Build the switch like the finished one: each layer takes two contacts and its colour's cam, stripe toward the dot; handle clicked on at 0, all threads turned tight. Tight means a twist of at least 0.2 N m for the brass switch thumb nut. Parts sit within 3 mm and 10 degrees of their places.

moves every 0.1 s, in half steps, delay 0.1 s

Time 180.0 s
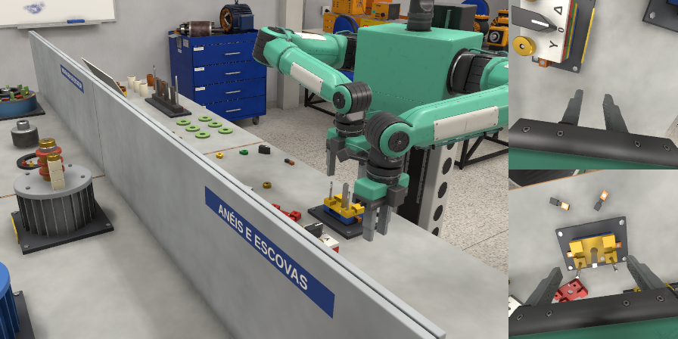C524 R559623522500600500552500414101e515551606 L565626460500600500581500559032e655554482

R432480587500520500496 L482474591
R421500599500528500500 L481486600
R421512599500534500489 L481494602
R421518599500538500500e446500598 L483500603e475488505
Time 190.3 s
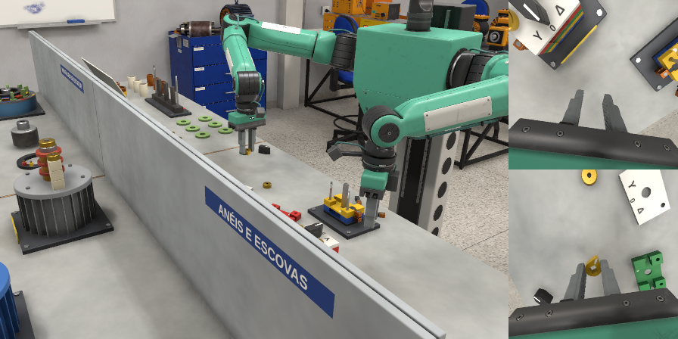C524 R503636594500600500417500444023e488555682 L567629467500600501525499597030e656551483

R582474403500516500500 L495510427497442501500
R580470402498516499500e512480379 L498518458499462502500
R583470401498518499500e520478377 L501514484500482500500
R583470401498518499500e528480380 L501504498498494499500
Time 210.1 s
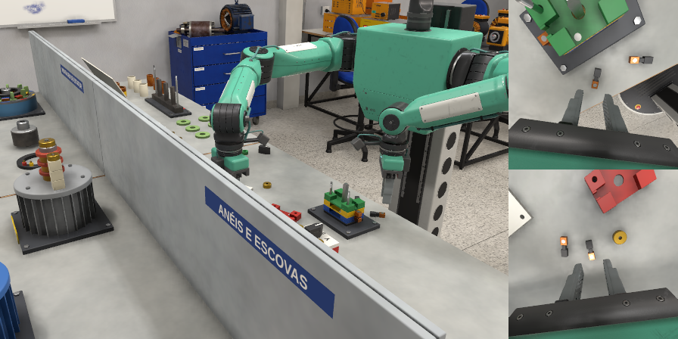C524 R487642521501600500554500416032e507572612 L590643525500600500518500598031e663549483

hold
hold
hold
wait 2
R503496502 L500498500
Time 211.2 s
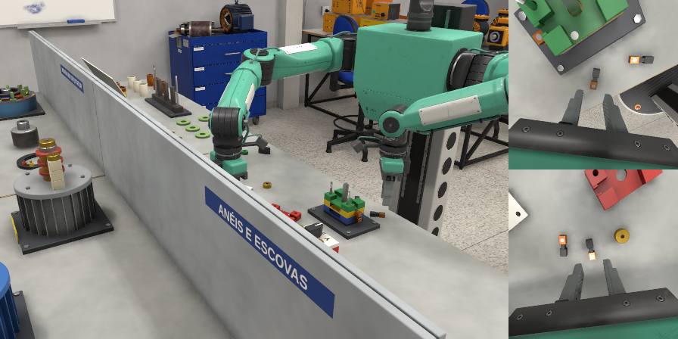C524 R487643521500600500554500416032e507573612 L590643525500600500518500598031e663549482

L501512503
L501528503500502500500
L501538503
L499538502
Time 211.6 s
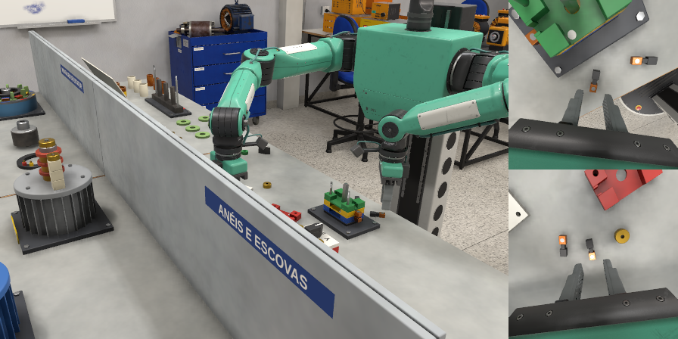C524 R487643521500600500554500416032e507573612 L590648525500600500518500598031e662552482

L501532503e492536495
L501520503500500500468e499536494
L502510501e499522497
hold
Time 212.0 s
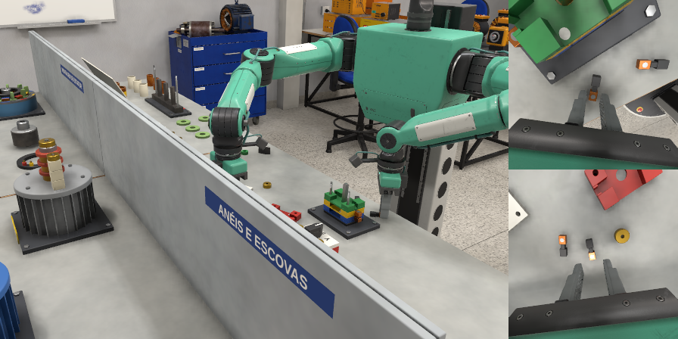C524 R487643521500600500554500416032e507573612 L590653525500600500518500598011e661557481

hold
L501496503
L501480503
L497458501499502502500
L490430493499514502500
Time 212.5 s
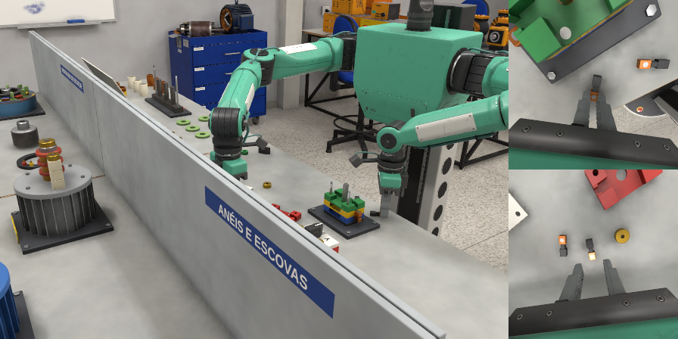C524 R487643521500600500554500416032e507573612 L590651525500600500519500598010e663556481

L479412484500528500500
L456410465498548499500
L437426447499566497500e476470508
L427454440499574497500e460484507
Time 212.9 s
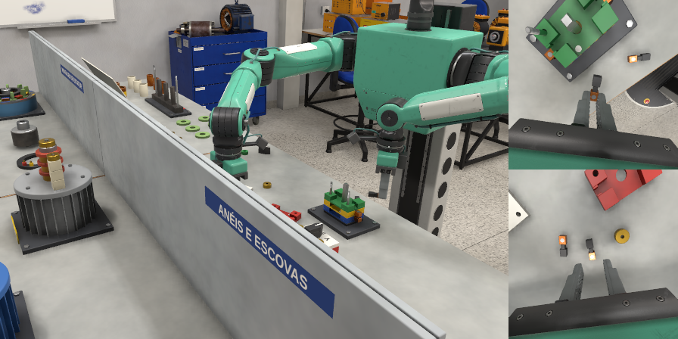C524 R487643522500600500554500416032e507573612 L584634519500600500544500590010e663548483

L430478443500574500500e457502503
L450502460499562502500e464514500
L474516478499546502500e474516500
L490516493499526502500
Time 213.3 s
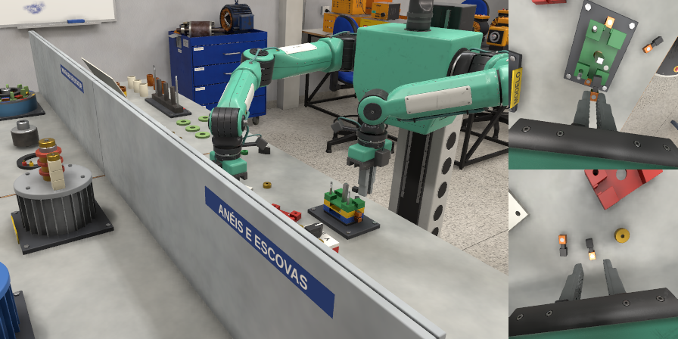C524 R487643521500600500554500416032e507573612 L571631508500600501581500559010e656549483

R501496503 L497506501500510500500
hold
hold
hold
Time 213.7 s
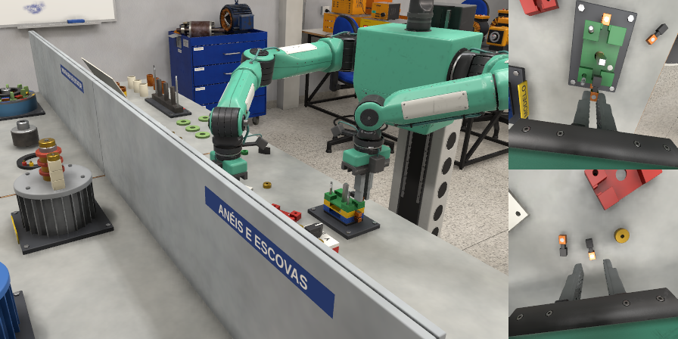C524 R487643521500600500554500416032e507573612 L570633508500600501585500552010e656550483

hold
hold
L502498504
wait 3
R501512503500498500500 L499506502
R498526503 L498516503
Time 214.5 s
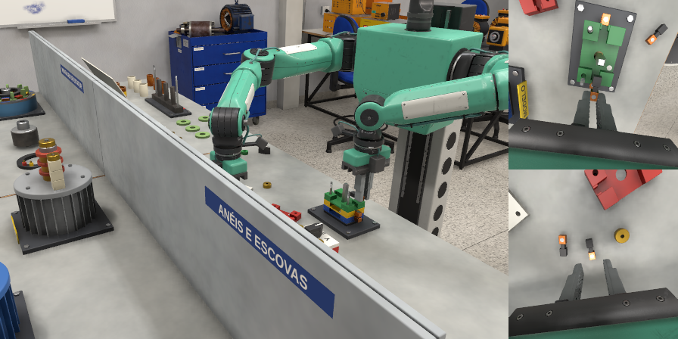C524 R487643521500600500554500416032e507573612 L570633508500600501585500552010e656550483

R498538503 L498526503
R498540503 L501528503
R501532503 L501522503
R502520504500500500468 L501512503499502502512
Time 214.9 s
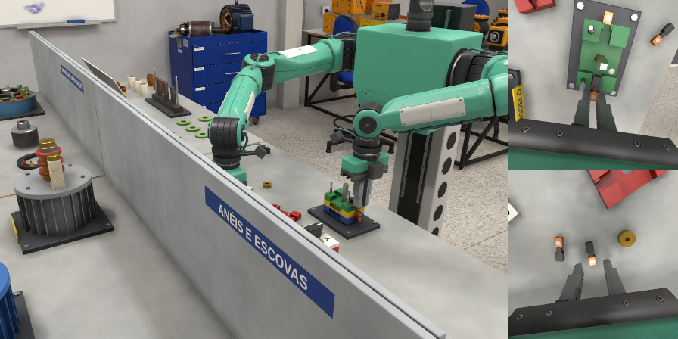C524 R487651521500600500555500416032e508578611 L570638508500600501585499552010e654553483

R501508503 L501504503
hold
R501498503
R502494504 L501494503
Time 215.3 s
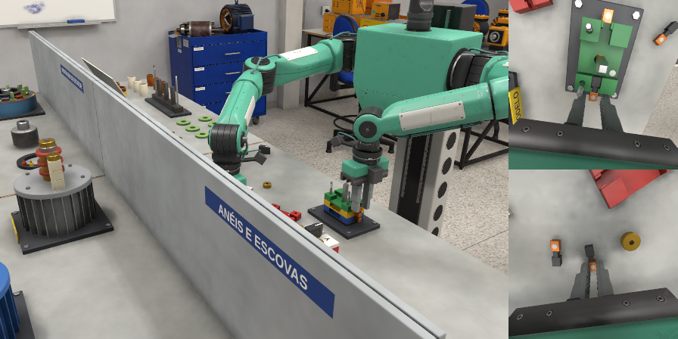C524 R487653521500600500555500416011e508579611 L570640508499600500586500551022e654554482

R505480503 L502480501
R514462504499504502500 L503462495498502499500
R541446510500518500500 L512454470498514499500
R567436517500538500500 L526456441500532500537
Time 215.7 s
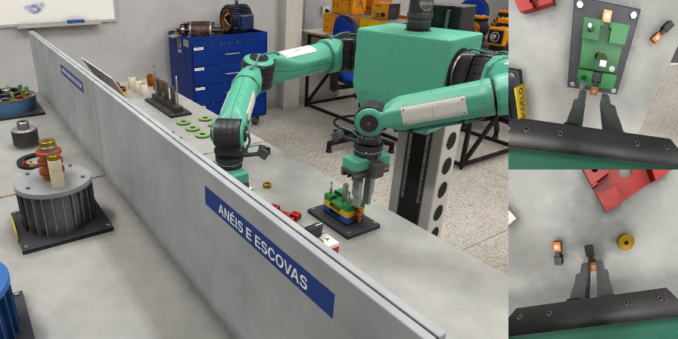C524 R491647522500600500550500413011e506574613 L571634505500600500588500548022e657551482

R591436518500558500500e487448520 L538466412500554500500e555500495
R604440520501574498500e493446515 L544476395500572500540
R611444520501580498500 L545484386498580499540
R610446521501582498500 L544490388498580499537
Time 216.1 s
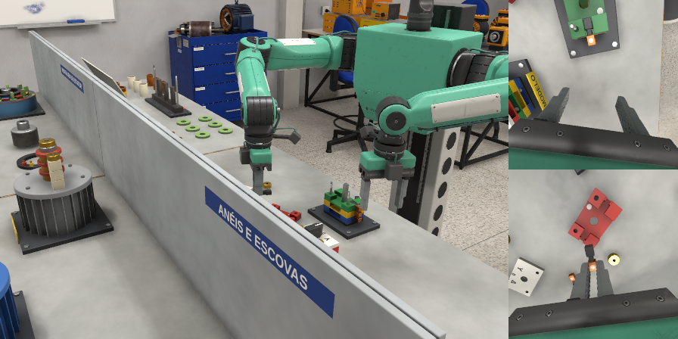C524 R512634526499600500502500400011e503562617 L579628484499600500600501502094e671553482

R610448521501582498500 L540498397498580499500
R612448522499582497500 L537506410498578499500
R615448522499582497500 L527514436498564499500
R612454522501580498500 L515520467498544499500e498508499
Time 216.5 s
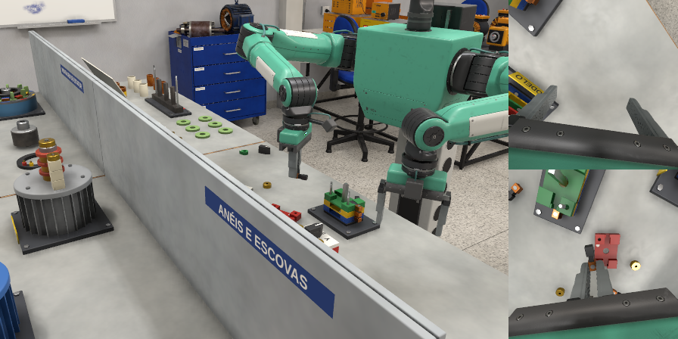C524 R535623529499600500445499416011e505552617 L587630464500600501587501450110e677557481

R601472520501572498500e527462477 L506514487498522499500
R583496518501558498500
R552528512500536500500
R524554506500516500500 L498498503
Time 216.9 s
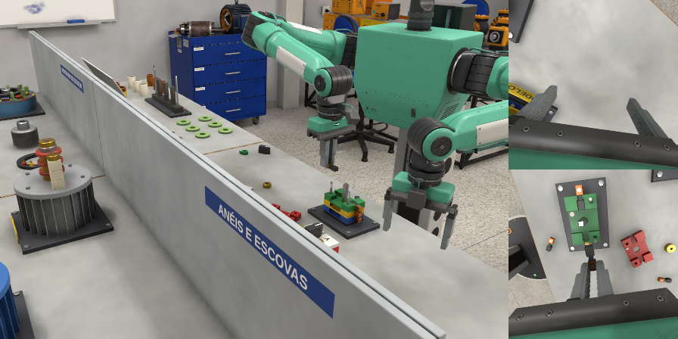C524 R553623533499600500416500446011e510547613 L588632462500600500581500442110e677557481

R507556504
R502544504
R501522503
hold
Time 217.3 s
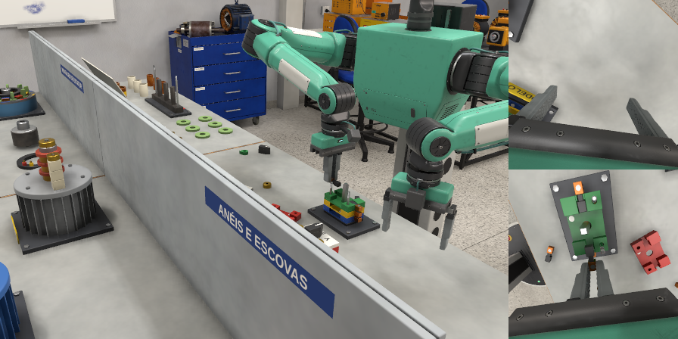C524 R554632533500600501415500448011e510552611 L587632462500600500581500442110e677557481

hold
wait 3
R499498502
R498498503
hold
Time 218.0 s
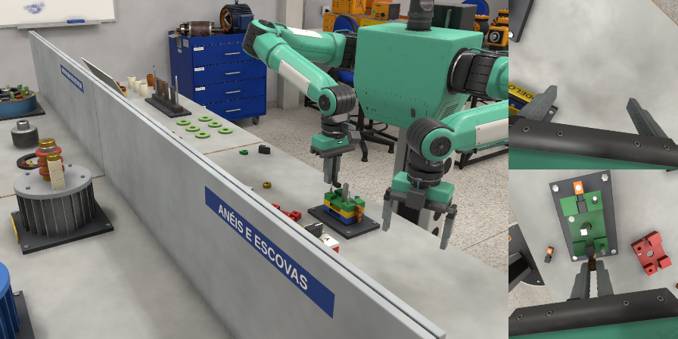C524 R553632533500600500415500448011e510552611 L588632462500600500582500442110e677557481

hold
hold
R501508503
R501520503
R501528503
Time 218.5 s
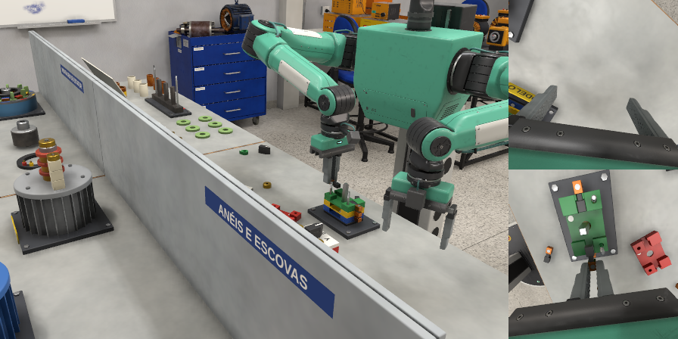C524 R553634533500600500415500448011e510553611 L588632462500600500582500442110e677557481

R501528503
R501522503
R501512503498500499512
R499504502
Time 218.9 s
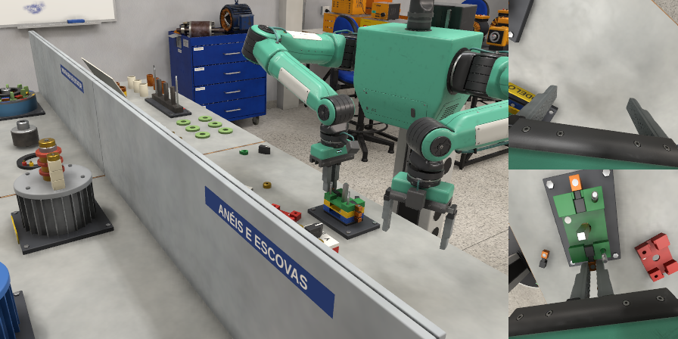C524 R553639533500600500415500447013e510556610 L587632462500600500582500442110e677557481

hold
hold
R501496503
R500480504
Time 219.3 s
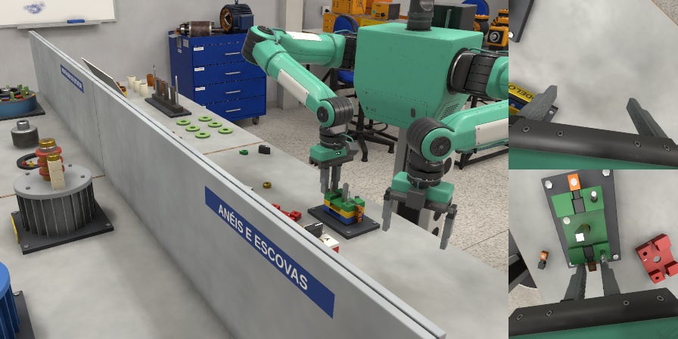C524 R553639533500600500415500447023e509556610 L588632462500600500582500442110e677557481

R497462512
R482458536500508500500
R466466564500522500500e467470555
R451480590500546500500e456468579
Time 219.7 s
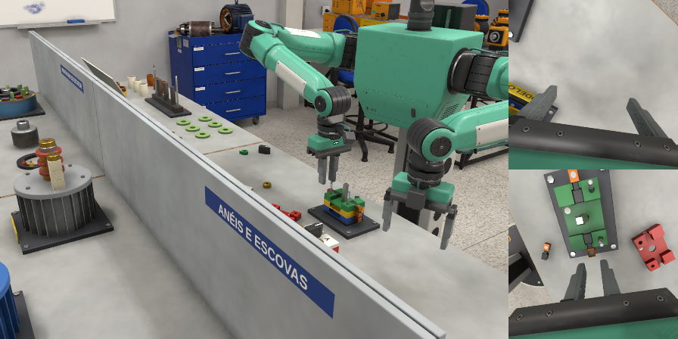C524 R550632540500600500411500454023e505551618 L588632462500600500582500442110e677557481

R443494606500566500505e452474593
R439502613500582500500e453480603
R437504612500592500505e459486604
R439506613501596498500e464488610
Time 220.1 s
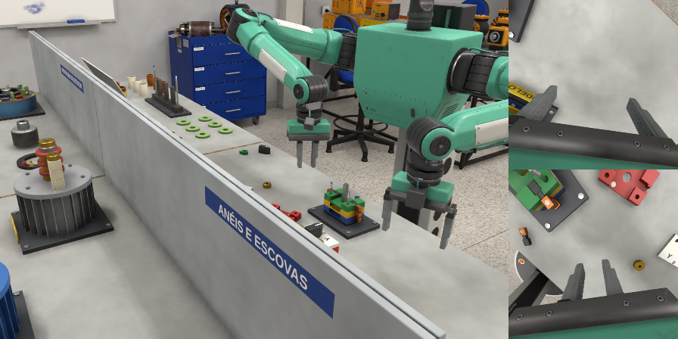C524 R537632562500600499400500509033e495545640 L587632463500600500582500442110e677557481

R438506615501596498504e471490615
R439508613503596499500e477494616
R438506615503596499505e484500621
R437506612502594501500e490506622
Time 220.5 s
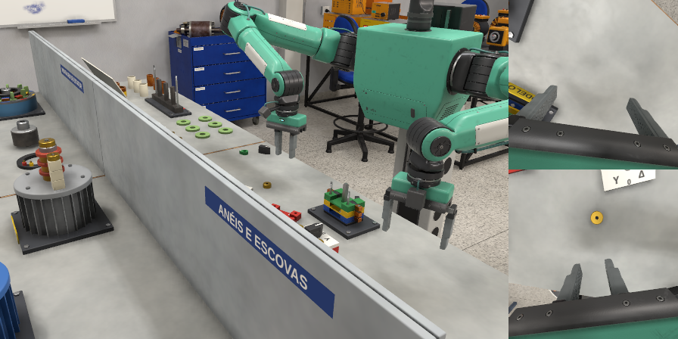C524 R524634586500600500431500572042e490544666 L588632462500600500582500442110e677557481

R437506612500596500500e498510628
R439508613500596500500e505524632
R439508613503596499500e510550640
R436508613503596499500e521560637
